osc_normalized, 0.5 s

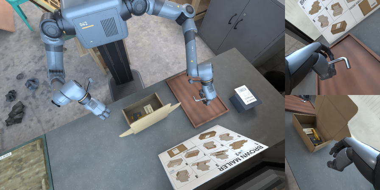R 492 -123 968, 0 -1 -100, 82 57 -1, 23, tips 17 27 123, 25 67 125, 6 67 125, -14 67 121. L 581 476 859, 1 0 -100, -98 -19 -1, 0, tips 16 -33 107, 25 -55 108, 6 -44 64, -13 -42 57. Base. Camera 770 68 1690, -38 5 -92, 30 95 -7

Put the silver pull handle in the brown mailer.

[0.000, 0.000, 0.000, 0.000, 0.000, 0.000, 0.50, 0.000, 0.000, 0.000, 0.000, 0.000, 0.000, 0.000, 0.000, 0.000, 0.000, 0.000, 0.000, -0.267, -0.449, 0.326, 0.022, -0.079, 0.040, 1.00, 0.000, 0.000, 0.000, 0.000, 0.000, 0.000, 0.000, 0.000, 0.000, 0.000, 0.000, 0.000, 0.000, 0.000, 0.000]
